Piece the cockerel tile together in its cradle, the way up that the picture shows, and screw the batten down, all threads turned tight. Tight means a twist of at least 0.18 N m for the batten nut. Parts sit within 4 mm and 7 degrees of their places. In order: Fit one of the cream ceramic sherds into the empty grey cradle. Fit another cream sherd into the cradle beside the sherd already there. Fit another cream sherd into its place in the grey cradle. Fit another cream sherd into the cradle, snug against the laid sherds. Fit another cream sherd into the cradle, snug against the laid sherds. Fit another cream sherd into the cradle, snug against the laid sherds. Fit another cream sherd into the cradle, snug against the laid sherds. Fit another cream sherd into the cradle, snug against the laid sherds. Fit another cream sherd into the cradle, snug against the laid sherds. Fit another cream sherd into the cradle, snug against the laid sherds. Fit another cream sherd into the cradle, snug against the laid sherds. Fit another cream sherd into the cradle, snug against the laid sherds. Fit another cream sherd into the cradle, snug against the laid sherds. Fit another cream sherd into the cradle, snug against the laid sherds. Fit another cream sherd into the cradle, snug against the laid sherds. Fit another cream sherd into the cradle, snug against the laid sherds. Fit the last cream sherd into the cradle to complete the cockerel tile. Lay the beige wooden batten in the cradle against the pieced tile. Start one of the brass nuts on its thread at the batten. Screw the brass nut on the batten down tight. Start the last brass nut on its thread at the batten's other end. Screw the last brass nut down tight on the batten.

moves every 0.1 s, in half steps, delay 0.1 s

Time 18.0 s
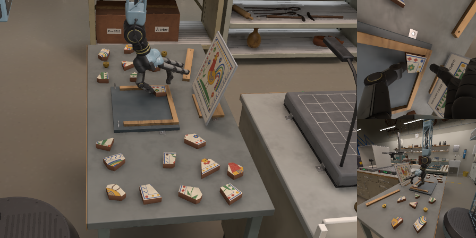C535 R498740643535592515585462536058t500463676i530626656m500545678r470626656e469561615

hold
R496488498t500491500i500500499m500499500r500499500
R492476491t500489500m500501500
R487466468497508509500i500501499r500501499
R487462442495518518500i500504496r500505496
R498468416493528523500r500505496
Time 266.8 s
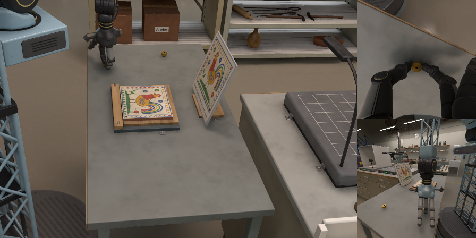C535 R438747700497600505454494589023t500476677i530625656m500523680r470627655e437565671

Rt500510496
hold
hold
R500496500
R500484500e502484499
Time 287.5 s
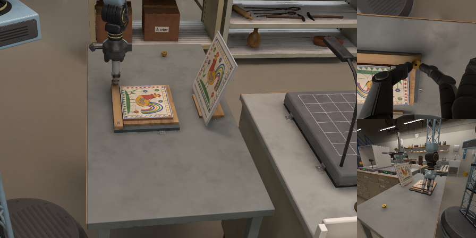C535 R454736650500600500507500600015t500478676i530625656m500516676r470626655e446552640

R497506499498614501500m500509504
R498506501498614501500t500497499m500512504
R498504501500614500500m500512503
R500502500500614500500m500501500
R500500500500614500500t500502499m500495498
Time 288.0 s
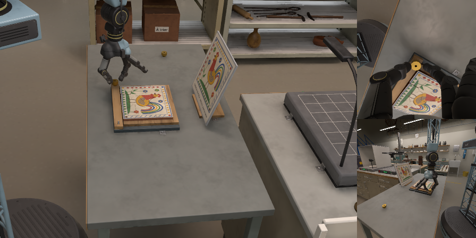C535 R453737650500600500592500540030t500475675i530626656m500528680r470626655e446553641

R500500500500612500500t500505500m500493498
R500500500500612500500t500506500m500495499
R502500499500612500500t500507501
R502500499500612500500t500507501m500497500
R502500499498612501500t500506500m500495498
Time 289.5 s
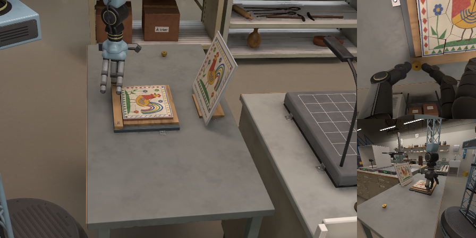C535 R454737650500600500496500400030t500473676i530622660m500526678r470626656e444553642

R500496500500448500500t500497500i500505496m500504500r500499501
R502494499500408500500i500505496m500500499
R500496500500390500500i500502498m500499500
R499498498500388500500m500499500
R499500498500388500500i500501499
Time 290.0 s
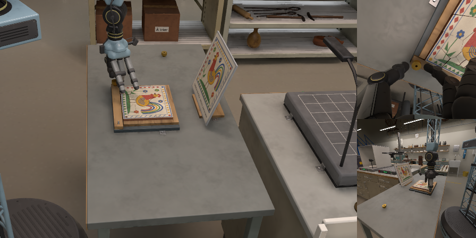C535 R454736650500600500569500428036t500469676i530623658m500529678r470625657e444552642

R499500498500388500500
R500500500500390500500
R500500500500390500500i500502498
R502500499500390500500
R501500497501388502500
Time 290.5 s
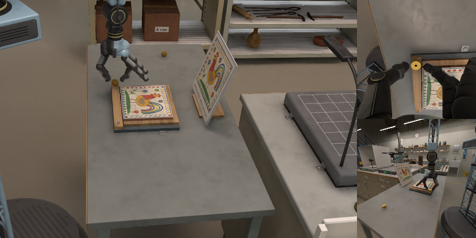C535 R454736650500600500596500526036t500469676i530623659m500528678r470625657e445552641

R499500498501388502500
R500500500500390500500
R500500500500390500500
R500500500500390500500
R502500499502388499500
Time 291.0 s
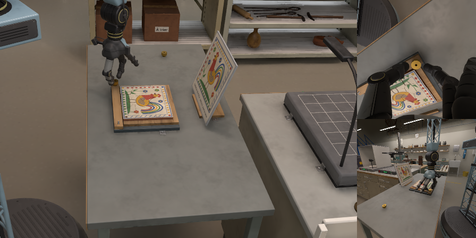C535 R454736649500600500523500597036t500469676i530623659m500528678r470625657e446552640

R500500500500388500500
R497500499500390500500
R500500500500390500500
R502500499500390500500
R500500500500388500500
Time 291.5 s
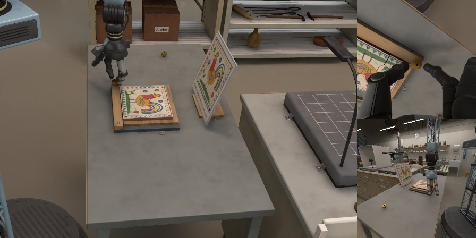C535 R454736649500600500425500567036t500469676i530623659m500528678r470625657e446552640

R500500500500388500500
R500500500500390500500
R500504500500390500500
R501506497500398500500
R500506500500436500500
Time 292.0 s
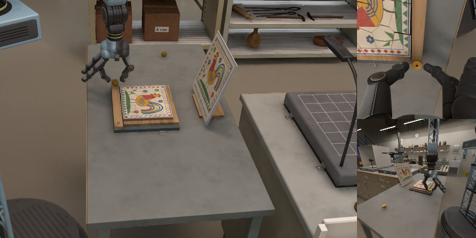C535 R453737649500600500405500468036t500469676i530623659m500528678r470625657e448552639

R500502500
hold
hold
Rt500508499i500505495m500492500r500502498
hold
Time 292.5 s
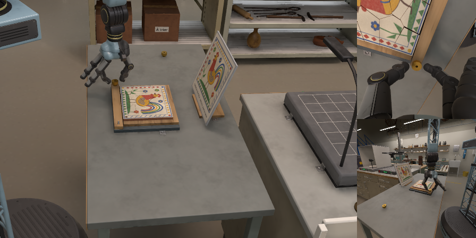C535 R453737649500600500408500460033t500470676i530623659m500527678r470625657e448553639

hold
Rm500495500
Rt500502500m500493499
Rt500503500m500491498
Rt500504500i500504496m500489497
Rm500488496
Rt500505500m500487496
Rt500505499m500487495
hold
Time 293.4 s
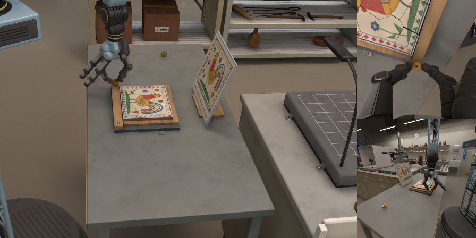C535 R453737649500600500408500460021t500477677i530625657m500521678r470627655e448553639

hold
R501502502500548500500
R501502502500596500500
R503502501500612500500
R503502501500614500500
R503502501500616500500
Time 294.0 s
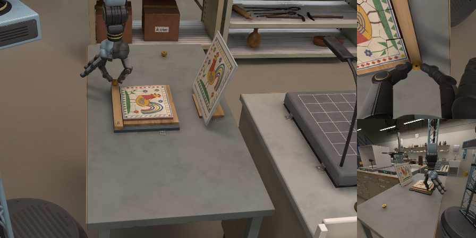C535 R453737649500600500407500536019t500477677i530625657m500520677r470627655e447552640

R502502499500616500500
R502502499500616500500
R502504499500616500500
R502504499498614501500
R501506497498614501500
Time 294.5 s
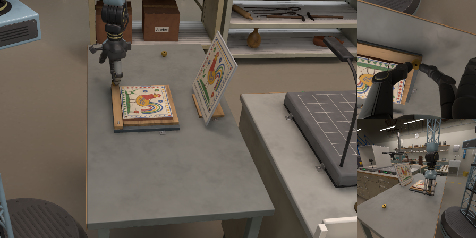C535 R453736650499600500488500599014t500478676i530625657m500516676r470627655e447552640

R501506497500614500500
R499504498499616498500t500499499m500507503
R499504498498616501500t500498499m500510504
R500506500498614501500t500498498m500512504
R500506500500614500500m500512503
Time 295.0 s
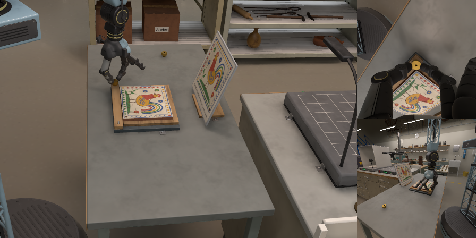C535 R454737649499600500582501557024t500476675i530625657m500524679r470627655e446553641

R498502501500614500500m500501500
R498498501500614500500t500502500m500495499
R500500500500612500500t500503501m500493498
R500500500500612500500t500502501
R500500500500612500500t500502501m500497499
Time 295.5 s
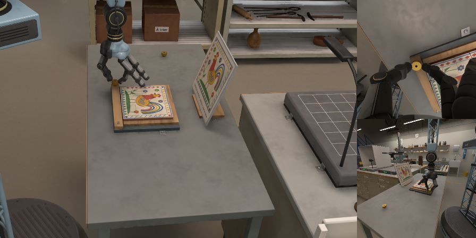C535 R453737649500600500588501453023t500477676i530625657m500523678r470627655e446553641

R500500500498612501500t500503501m500496499
R500500500498612501500t500503501m500494499
R502500499499612498500t500503501m500493499
R502502499499604498500t500503500m500492499
R502502499500564500500t500503498m500492498
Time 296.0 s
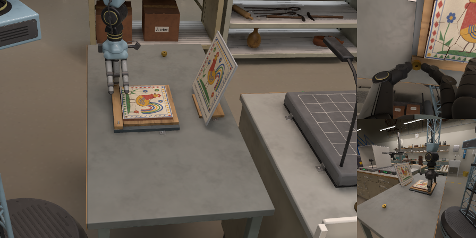C535 R453737649500600500502500400020t500477678i530625657m500521679r470627655e444552642

Rt500503496m500492497
R500502500500500500500
R500502500500498500500
Rt500500501i500502498m500501500
R499500503500496500500t500500501i500501499
R501498502500488500500t500499501i500501500
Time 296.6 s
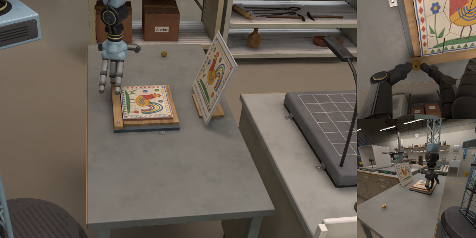C535 R453737649500600500492500400020t500477675i530625657m500521678r470627655e444552642

R498496501500448500500
R500496500500408500500t500498500i500501499m500500499
R502498499500390500500i500499502m500501500
R500498500500386500500t500496500m500504500
R498500501500388500500t500493500i500499501m500507500r500499501
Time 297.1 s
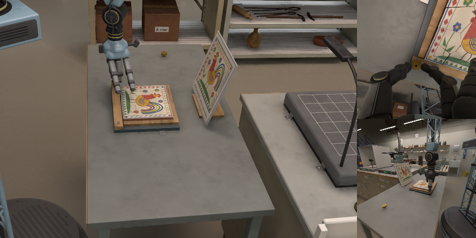C535 R454736649500600500559500419023t500475676i530625657m500522678r470627655e444552642

R499500498500388500500t500495500i500501499
R501500497501388502500r500498501
R502500499501388502500m500501500r500499501
R502500499500388500500
R500500500500390500500
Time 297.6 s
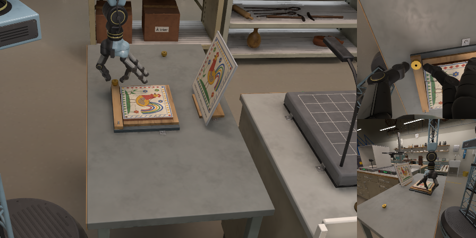C535 R454736649499600500599501514035t500470676i530623658m500528678r470625656e445552641

R500500500500390500500
R501500497502388499500
R499500498502388499500
R500498500500388500500
R500500500500388500500
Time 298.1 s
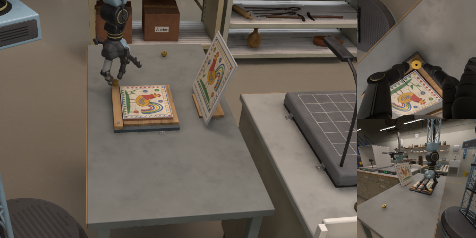C535 R453736649500600500534500594035t500470676i530623658m500528678r470625656e446552640

R500500500500388500500
R500500500500390500500
R500500500500390500500
R500500500500388500500
R500500500500388500500
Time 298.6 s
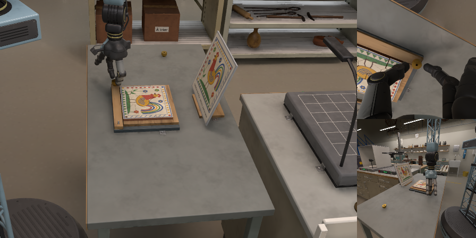C535 R453736649500600500434500575035t500470676i530623658m500528678r470625656e446552640

R500500500500388500500
R500500500500388500500
R500504500500388500500
R502506499500396500500
R500504500500438500500
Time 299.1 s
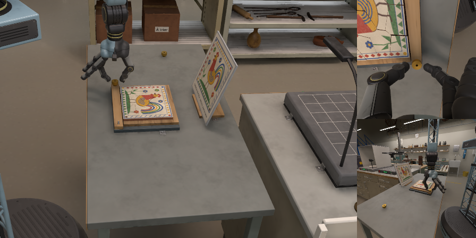C535 R453737649500600500403500477035t500470676i530623658m500528678r470625656e449553638

R501500502500480500500
R500500500
hold
hold
Rt500507500i500504496m500492500r500501499
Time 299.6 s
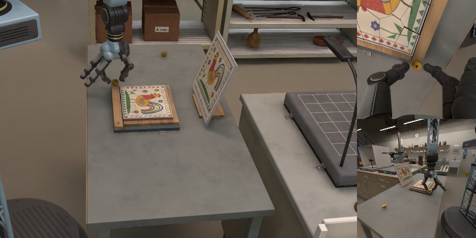C535 R453737649500600499409499460035t500470676i530623658m500528678r470625656e450553637

hold
Rm500494500
Rm500496500
Rm500494499
Rt500502500m500493499
Rm500491498
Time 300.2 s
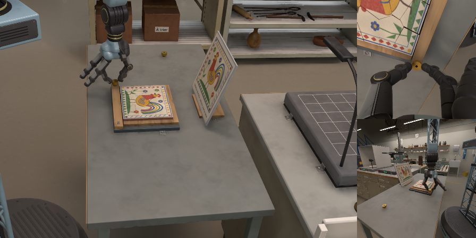C535 R453737649500600499408499460021t500477676i530624657m500521679r470626656e450553637

Rt500503500m500490497
Rt500504500m500490496
hold
Rt500505499
Rt500505498m500490496
R501502502500508500500
R501502502500548500500
R503500501500592500500
R501500502500612500500
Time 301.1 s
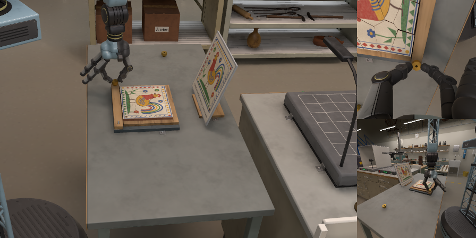C535 R453737649499600500400499494019t500478676i530624657m500520678r470626656e449553638

R501502502500614500500
R502504499500614500500t500497500m500502502
R502504499499616498500t500496501m500504503
R502504499499616498500t500495501
R500504500500616500500t500497501m500503503
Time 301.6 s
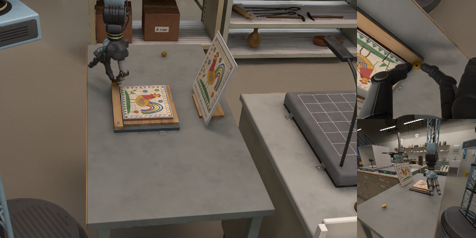C535 R453737649500600500448500585024t500476676i530624657m500523679r470626656e446552640

R500502500500614500500t500501500m500500501
R500500500500612500500m500496498
R498500501500612500500m500495497
R498500501500612500500t500502499
R498500501500612500500t500503499m500495497
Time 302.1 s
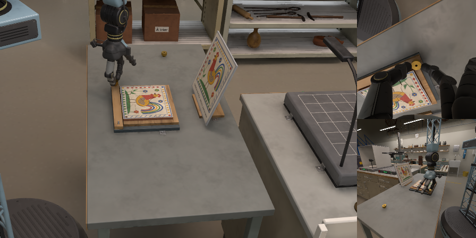C535 R453737649500600500552500586022t500476676i530624657m500521678r470626656e446553641

R500500500500612500500t500505499m500495497
R500500500500612500500t500506498
R500500500500612500500t500507498
R500500500500612500500m500496500
R500502500500612500500t500506498m500497501
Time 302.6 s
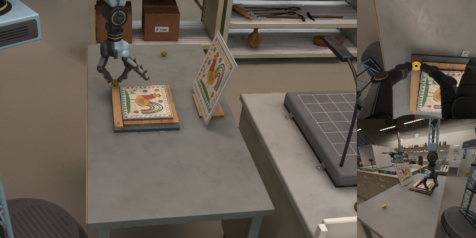C535 R453737649500600500600500494018t500478676i530625657m500520677r470626656e445552641

R502502499500612500500
R502502499500612500500
R501504497500614500500t500496501m500501500
R501504497498614501500t500491503m500502500
R500504500498612501500t500488504m500503500
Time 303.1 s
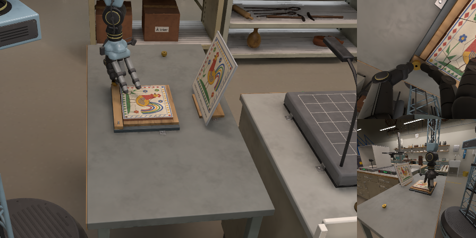C535 R453737649500600500541500409020t500478675i530625657m500521678r470626656e445552642

R501502502500604500500t500490503
R500500500500564500500t500498501i500503497
Rt500504499m500497500
R498500501500500500500t500507498
hold
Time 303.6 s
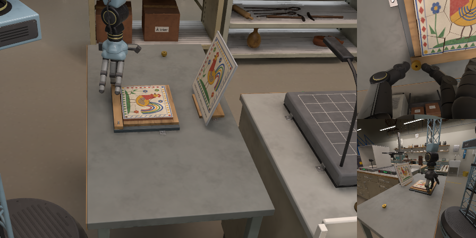C535 R453737649499600500492500400025t500473677i530625657m500522679r470626656e443553643

R500500500m500496499
Rt500500499i500501499m500501499r500499501
R498500501500498500500t500496499m500505499
R500498500500488500500t500492499m500508499
R500496500500450500500t500494500i500501499r500499501
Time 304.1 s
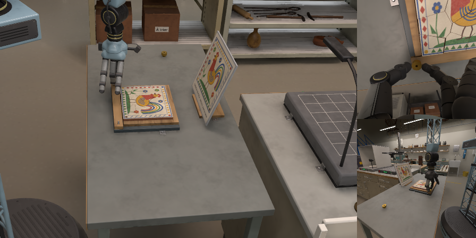C535 R453737649499600500496500400030t500473676i530624657m500526678r470625656e443552643

R502494499500408500500t500497500m500503500
R502496499500390500500m500500501
R501498497502388499500
R499500498502388499500
R500500500500388500500m500499500
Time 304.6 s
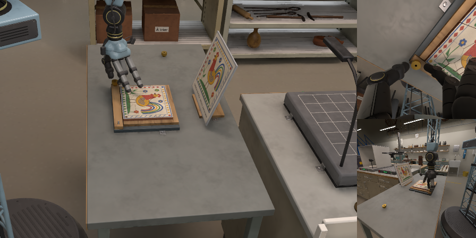C535 R454736649500600500581500442036t500470676i530624658m500529678r470625657e445552641

R500500500500388500500
R498500501500388500500
R501500497500388500500
R501500497500388500500
R500500500500388500500
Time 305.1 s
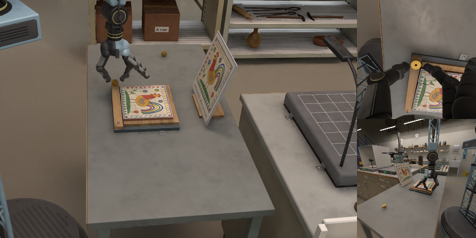C535 R453736649500600500589500545035t500470676i530624658m500528678r470625657e445552641

R500500500500388500500
R500500500500388500500
R500500500500388500500
R500500500500388500500
R500500500500388500500
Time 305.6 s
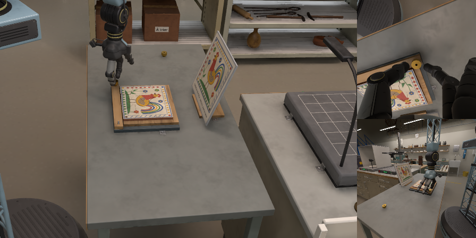C535 R453736649500600500502500600035t500470676i530624658m500528678r470625657e446552640

R500500500500388500500
R500500500500390500500
R500500500500390500500
R500500500500388500500
R500500500500388500500
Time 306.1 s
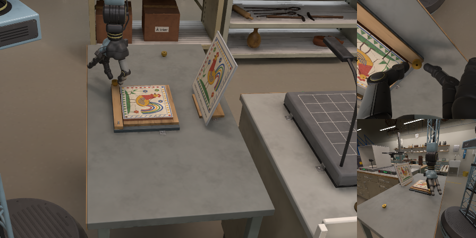C535 R453736649500600500413500549035t500470676i530624658m500528678r470625657e447552639

R500500500500388500500
R502502499500388500500
R502506499500396500500
R500506500500436500500
hold
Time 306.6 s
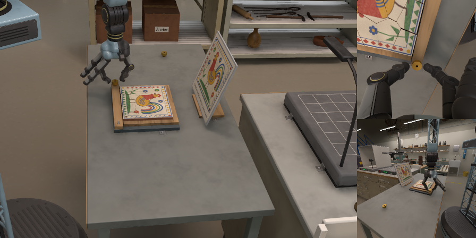C535 R453737649500600500408499460035t500470676i530624658m500528678r470625657e450553637

hold
hold
Rt500507500i500504497m500492500r500502498
hold
Ri500502498
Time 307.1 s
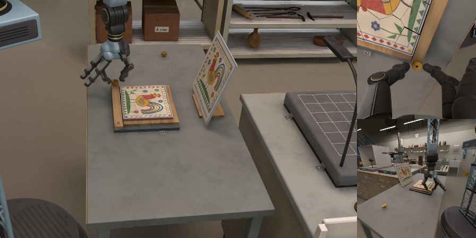C535 R453737649500600499409500460026t500474676i530626656m500524679r470626656e450553638

Rt500503500m500495499
Rm500493498
Ri500499501m500491497
Rt500501500m500489496
Rt500502500m500488496
Rt500503500m500487496
Rt500504500
Rt500505500m500488497
Rt500506499m500489497
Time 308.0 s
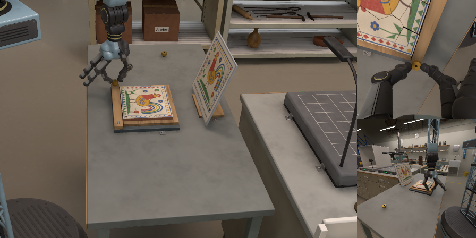C535 R453737649500600499408499460020t500477677i530626655m500520678r470627655e450553637

R503500501500508500500m500490498
R501502502500548500500
R501502502500590500500
R501502502500610500500
R501504502500616500500
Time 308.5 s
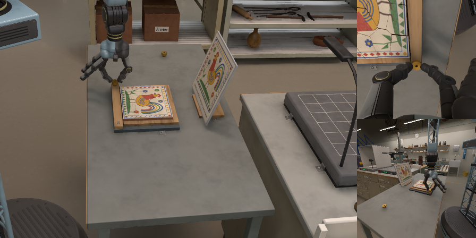C535 R453737649499600500401499514017t500479676i530626655m500519678r470627655e448552638

R503504501499616498500
R503504501499614498500
R502504499500614500500
R502504499500616500500
R502504499500616500500
